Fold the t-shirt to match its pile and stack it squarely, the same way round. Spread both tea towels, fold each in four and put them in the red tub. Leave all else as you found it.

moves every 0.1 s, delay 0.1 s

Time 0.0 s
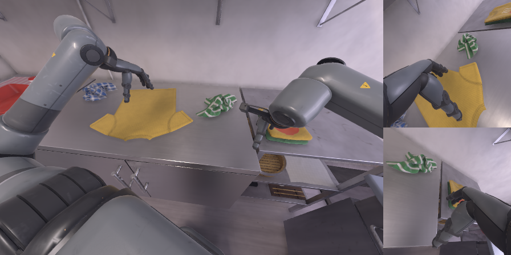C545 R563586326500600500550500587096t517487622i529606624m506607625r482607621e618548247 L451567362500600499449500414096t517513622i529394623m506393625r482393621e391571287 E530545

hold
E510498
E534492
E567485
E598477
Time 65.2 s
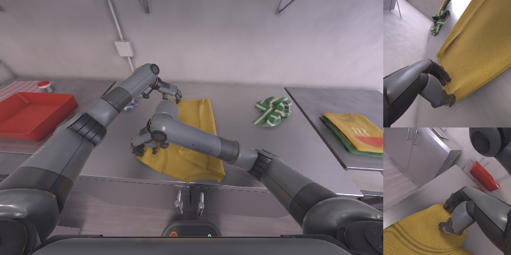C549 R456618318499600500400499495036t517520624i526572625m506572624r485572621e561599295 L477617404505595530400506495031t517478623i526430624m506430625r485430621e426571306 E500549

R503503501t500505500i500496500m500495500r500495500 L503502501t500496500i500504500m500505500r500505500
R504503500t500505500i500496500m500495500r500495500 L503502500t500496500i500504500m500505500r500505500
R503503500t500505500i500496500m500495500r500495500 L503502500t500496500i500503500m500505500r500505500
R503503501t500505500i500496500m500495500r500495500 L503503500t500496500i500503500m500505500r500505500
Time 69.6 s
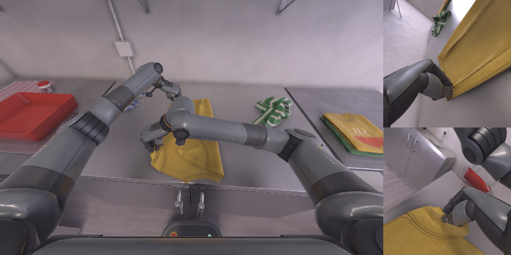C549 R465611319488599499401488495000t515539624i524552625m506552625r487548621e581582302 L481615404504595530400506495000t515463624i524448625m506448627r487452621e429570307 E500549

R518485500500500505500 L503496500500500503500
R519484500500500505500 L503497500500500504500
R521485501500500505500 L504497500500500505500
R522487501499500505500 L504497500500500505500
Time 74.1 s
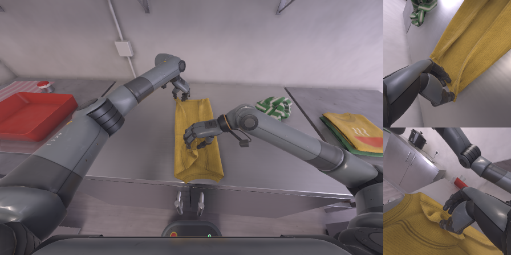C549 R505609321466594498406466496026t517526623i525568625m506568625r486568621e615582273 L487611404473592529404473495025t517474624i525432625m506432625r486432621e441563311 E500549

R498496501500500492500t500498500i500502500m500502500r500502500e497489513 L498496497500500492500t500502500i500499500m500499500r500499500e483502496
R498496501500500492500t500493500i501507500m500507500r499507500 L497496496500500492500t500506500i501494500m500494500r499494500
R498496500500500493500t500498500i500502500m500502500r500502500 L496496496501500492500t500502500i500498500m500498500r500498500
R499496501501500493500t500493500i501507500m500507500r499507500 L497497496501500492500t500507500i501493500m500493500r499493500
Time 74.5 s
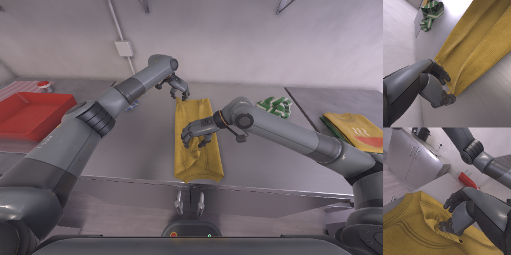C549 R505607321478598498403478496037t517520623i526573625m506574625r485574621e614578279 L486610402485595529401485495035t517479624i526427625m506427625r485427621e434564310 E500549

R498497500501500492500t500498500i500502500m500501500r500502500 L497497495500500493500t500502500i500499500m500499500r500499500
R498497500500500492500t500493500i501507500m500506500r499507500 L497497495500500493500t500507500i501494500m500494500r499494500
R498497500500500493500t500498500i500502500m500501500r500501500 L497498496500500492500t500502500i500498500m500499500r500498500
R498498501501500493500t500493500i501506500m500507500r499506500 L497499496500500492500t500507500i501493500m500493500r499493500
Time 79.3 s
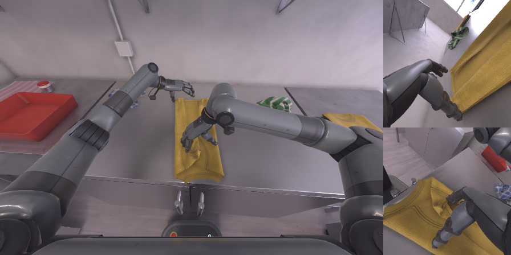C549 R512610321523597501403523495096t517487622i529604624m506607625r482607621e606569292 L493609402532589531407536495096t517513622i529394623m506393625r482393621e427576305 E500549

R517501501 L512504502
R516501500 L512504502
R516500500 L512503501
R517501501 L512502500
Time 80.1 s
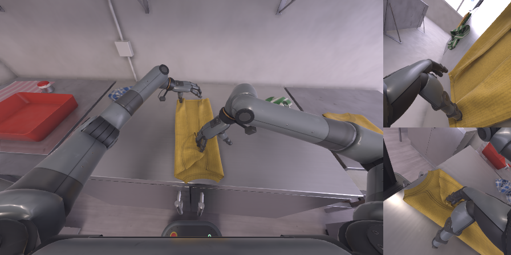C549 R527610322523597501403523495096t517487622i529604624m506607625r482607621e616566282 L504611403532589531407536495096t517513622i529394623m506393625r482393621e434575307 E500549

R520500500 L510501500
R520500501 L509500500
R518500501 L508500500
R517499501 L507500500
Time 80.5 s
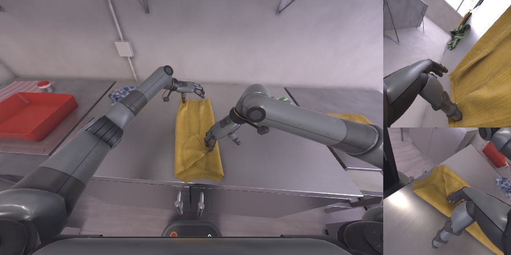C549 R536611323523597501403523495096t517487622i529604624m506607625r482607621e620563276 L508612403532589531407535495096t517513622i529394623m506393625r482393621e437575308 E500549

R514499501 L506499501
R511499501 L505497501
R509497500 L504496500
R508495500 L503495500
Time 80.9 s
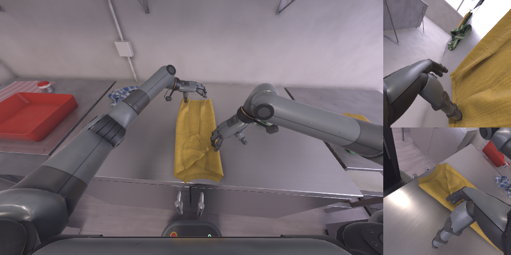C549 R541610323523597501403523495096t517487622i529604624m506607625r482607621e623560272 L510611404532589531407535495096t517513622i529394623m506393625r482393621e439574308 E500549

R506495500 L503495500
R505495500 L502494499
R505492500 L496491495
R505489500 L490486490
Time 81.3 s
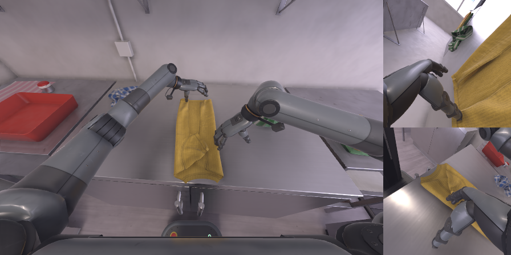C549 R544608323523597501403523495096t517487622i529604624m506607625r482607621e624558270 L511609403532589531407535495096t517513622i529394623m506393625r482393621e439574308 E500549

R505486499 L485482485
R505484499e503487496 L483480483
R506485499 L484481484
R505488500 L488485487
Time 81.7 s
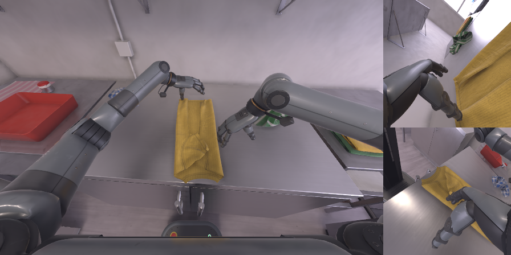C549 R547601323523597501403523495096t517487622i529604624m506607625r482607621e625553268 L505601397532589532407535495096t517513622i529394623m506393625r482393621e428576305 E500549

R503493500 L493492493
L498498498
hold
hold
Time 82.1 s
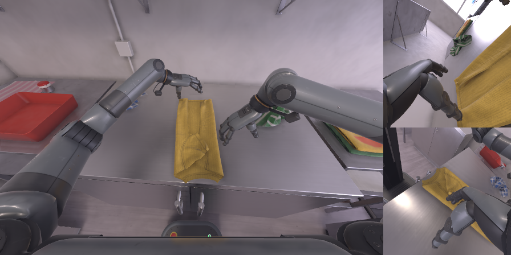C549 R548599323523597501403523495096t517487622i529604624m506607625r482607621e625551267 L502598394532589532407535495096t517513622i529394623m506393625r482393621e422576303 E500549

R500500500
hold
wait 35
B496500500
B485500500
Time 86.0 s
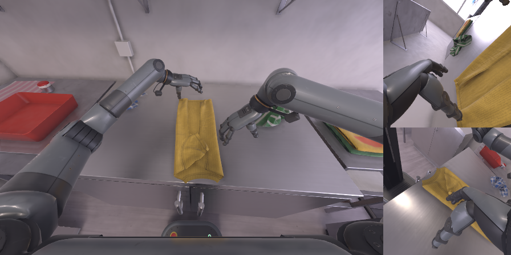C549 R548599323523597500403523495096t517487622i529604624m506607625r482607621e625551267 L502598394532589531407535495096t517513622i529394623m506393625r482393621e423576303 E500549

B470500500
B460500501
B459500501
B469500500
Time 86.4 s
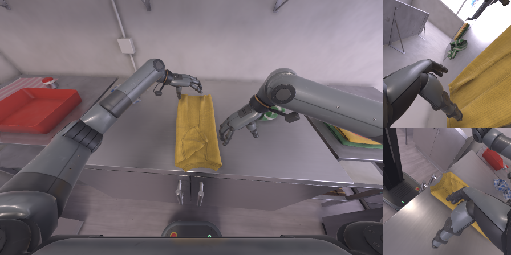C549 R548599323523597500403523495096t517487622i529604624m506607625r482607621e625551269 L502598394532589531407535495096t517513622i529394623m506393625r482393621e423576306 E500549

B485500500
hold
hold
hold
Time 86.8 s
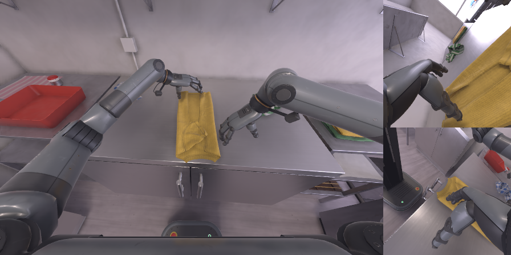C549 R548599323523597501403523495096t517487622i529604624m506607625r482607621e625551266 L502598394532589531407535495096t517513622i529394623m506393625r482393621e422576303 E500549

hold
hold
hold
hold
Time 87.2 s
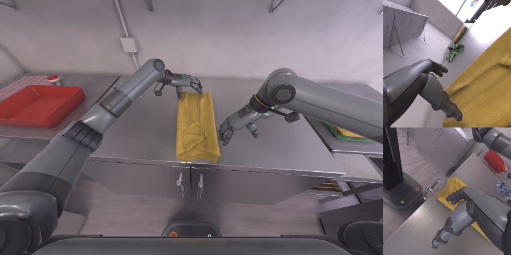C548 R548599323523597501403523495096t517487622i529604624m506607625r482607621e625551268 L502597394532589532407535495096t517513622i529394623m506393625r482393621e423576304 E500549

hold
hold
hold
hold
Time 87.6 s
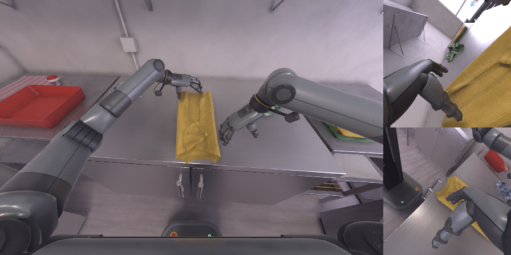C549 R548599323523597501403523495096t517487622i529604624m506607625r482607621e625551267 L502598394532589531407535495096t517513622i529394623m506393625r482393621e423576303 E500549

hold
hold
hold
hold
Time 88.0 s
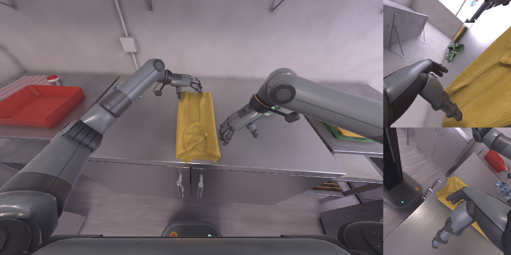C549 R548599323523597500403523495096t517487622i529604624m506607625r482607621e625551267 L502598394532589531407535495096t517513622i529394623m506393625r482393621e423576303 E500549

hold
hold
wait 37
R499500501500503501500t500501501i500501500m500499500r500499500 L497500494499497500500t500499501i500501501m500501500r500501500
R498500503501506501500t500502501i500499500m500498500r500498500 L495500487498494500500t500498501i500502501m500502500r500502500
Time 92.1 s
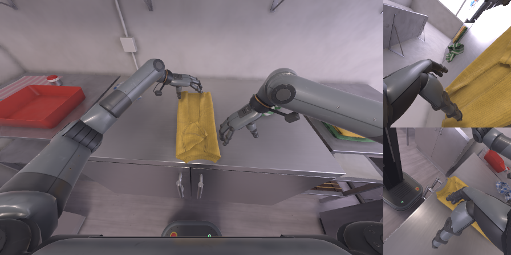C549 R548599323523597501403523495096t517487622i529604624m506607625r482607621e625551267 L502598394532589531407535495096t517513622i529394623m506393625r482393621e423576303 E500549

R497499503501508501500i500499500r500498500 L494499483497493501500
R497499503501508501500t500502501m500497500r500497500 L494499482497493500500t500497501i500502501m500502500
R497500504501509501500 L493499481497492500500m500502500r500501500
R497501504501510502500t499503501i500498501m500497500r500497500 L493500480496491501500t500497501i500502501m500502500r500501500
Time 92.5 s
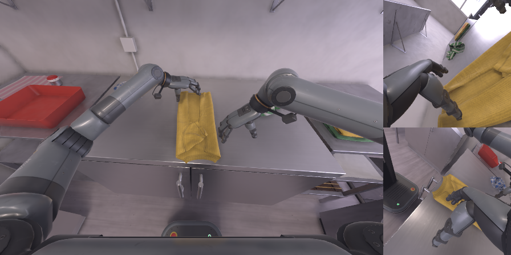C549 R547599324522598499403522506096t517489623i529603624m506605625r482605621e626551266 L500598388528591531407534485096t517511623i529396624m506395625r482395621e415578299 E500549

R497500504502511502500 L494500479496490501500t500496501m500501500r500503500
R496500503502511502500t500503501i500496501m500498500r500497500 L494500478496489500500t500491502i500504501m500502500r500504500
R495500503502512502500t500503501m500500499 L494499477495489500500t499498500i500502500m500504500
R495500504502513502500t500510502i500495501m500498500r500496500 L494499476495489501500t499495501i500503501m500502500r500504500
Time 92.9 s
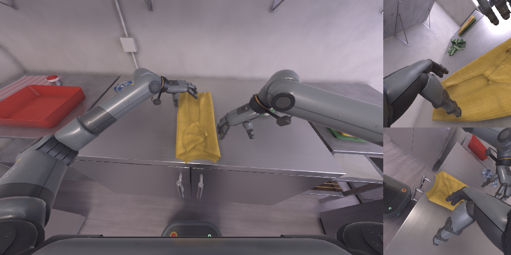C549 R545599326518598498404518522093t517492623i529601625m506602625r483601621e626550265 L496598379523593530411532468091t517506624i529399625m506397625r483398621e406579292 E500549

R495500504502513503500t500503500i500498499m500496500 L494500476495488501500t500501499i500500499m500501500r500501500
R495500503502513503500t500506501i500496500r500496500 L495500476495487500500t500498499i500503499m500505500r500504500e487501487
R495500502502514502500t500497499i500502499m500498500 L496500476495487500500i500502499
R495500502502515502500t500501499i500497500m500495500r500496500 L496500475494486501500t500497500m500505500r500504500
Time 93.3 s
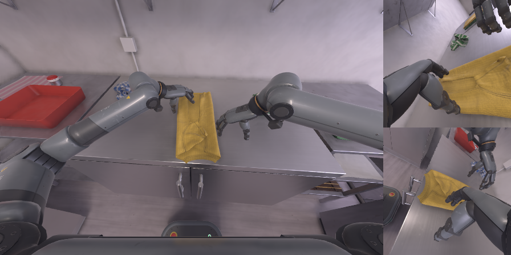C549 R543599328514599497410514541083t517498625i528596625m506598625r483597621e627550263 L493598368517595526418528450085t517503624i528402626m506400625r483402621e400581286 E500549

R494500503502515503500 L496500476494486501500t500498500i500502499m500503500r500503500
R493500502502514503500t500502499m500495500r500496500 L497500477494486501500t500493501i500503501r500504500
R492501500502512502500t500502500m500499500e498534503 L498500480494488501500t500483501i499508501m500504500e499502497
R492501500502510501500t500509501i500496500m500497500e491574506 L499500484495490501500t500498500i500504500
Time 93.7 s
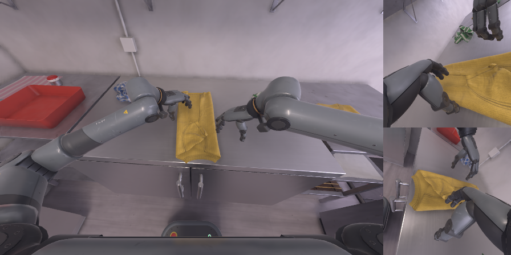C549 R540599329510600497421509561078t517499624i528594625m506594625r483593621e627550262 L491598357510597521431522431077t517499624i528405625m506405625r483406621e397583282 E500549

R496500502502510502500t500502500i500499500r500498500e476599505 L499501487496491501500t500495500i500504500r500503500
R498500503502510502500t500503500i500497500m500496500r500497500e458603503 L499500487497491501500t500505499i500498499m500503500
R498500501501511501500t500503500m500498500e443592502 L498500486496491500500t500501500i500499500m500501500
R496500500501511501500t500499500i500501500e437573502 L498500486496490500500t500493500i500505500m500503500r500503500
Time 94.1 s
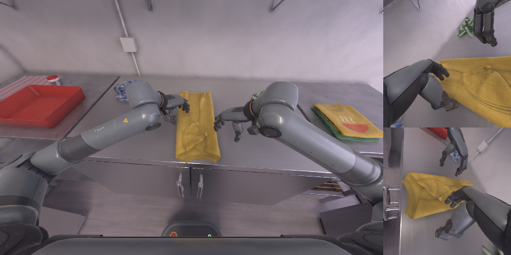C549 R537599329506600499431505572071t517504624i528591625m506591625r484590621e617588264 L490598351506598516442517421066t517492624i528410625m506409625r484410621e397583281 E500549

R494501499501512501500t500502500i500497500m500497500r500498500e436556500 L499500485496489501500t500500499i500503500m500503500
R493501500501514501500t500505500r500496500e440541499 L499500483495487501500t500500499i500503500m500505500r500504500
R493500500502514501500t500499500i500501500m500499500r500499500e451527497 L500499482494486501500t500502500i500499500m500501500
R492500499502514501500t500503500i500497500m500496500r500496500e465517497 L500500483494486501500t500494500i500503500m500501500r500504500
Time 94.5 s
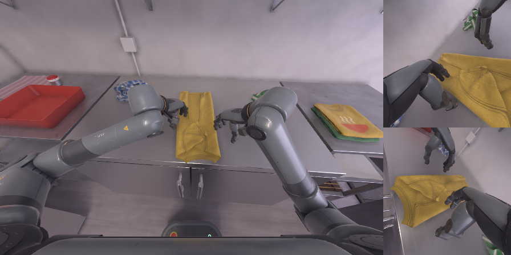C549 R536599329502600499447502585065t517506624i527588625m506588625r484588621e591614263 L489598344504599510456511411062t517491623i527413625m506413625r484413621e399585282 E500549

R492500499502512501500e480509498 L500501485495488501500t500498500i500502500m500503500
R493501500501510501500i500497500 L500501486496491501500i500503500
R493503500501506501500i500497500 L501503486497495501500t500497500m500502500
R493506499t500505500m500498500 L503507487t500501500i500502500
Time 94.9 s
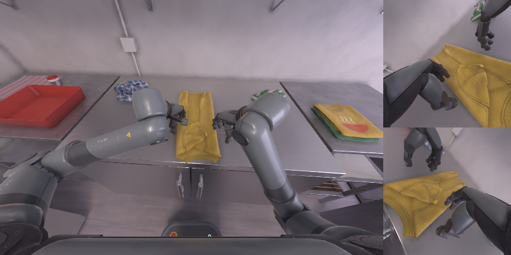C549 R533599329500600501465499594060t517509624i527586625m506584625r484584621e580619262 L489598337501600503473503404057t517489624i527415625m506416625r484416621e402586284 E500549

R493509497t500499500i500501500m500499500 L504510488
R493511496t500500499i500500499 L505512489500500500500
R494512497i500499500m500501500 L506513490
R495512497i500498500 L506513491
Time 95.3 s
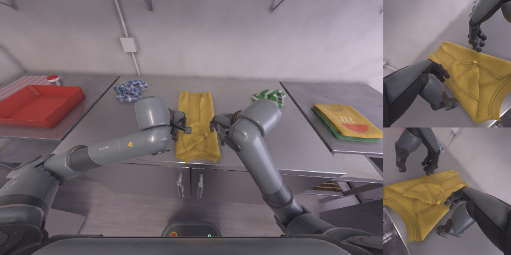C549 R530603328499600502466498594058t517510624i527585625m506583625r484584621e581620259 L491602331501600502475502403057t517489624i527416625m506416625r484417621e402588282 E500549

R495511496 L506513492
R495511496 L506513493
R495510497 L505511494
R496509497 L505510495
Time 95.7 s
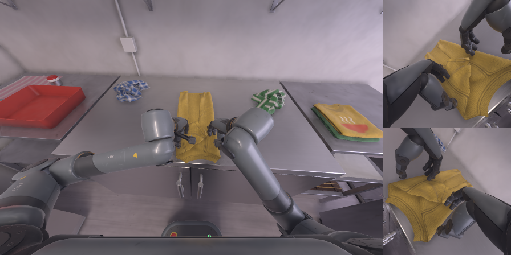C549 R527608327499600502466498594057t517510623i527584625m506584625r484584621e581621255 L493608328501600502475502403057t517490624i527416625m506416625r484417621e403591281 E500549

R497506498 L503506497
L501502498
hold
L500500500
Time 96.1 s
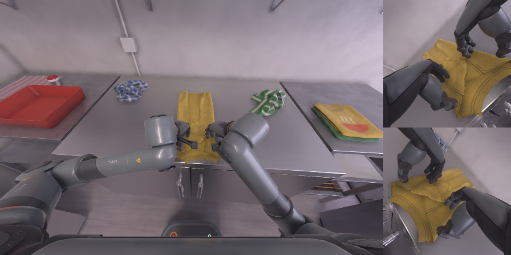C549 R526611326499600502466498594057t517510623i527584625m506584625r484584621e582621253 L495611326501600502475502403057t517490624i527416625m506416625r484417621e403592280 E500549

hold
R500501500 L500502501
R499503501 L500504502
R499506502 L499506502
R499507502 L499507502
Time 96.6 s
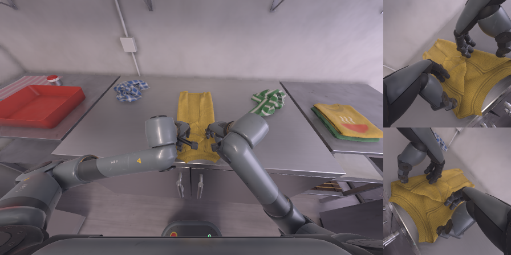C549 R526611326499600502466498594057t517510623i527584625m506584625r484584621e582621253 L495612327501600502475502403057t517490624i527416625m506416625r484417621e403593280 E500549

R499507501 L499507502
R499508501 L499507502
R500508501 L499507501
R500507500 L500507500
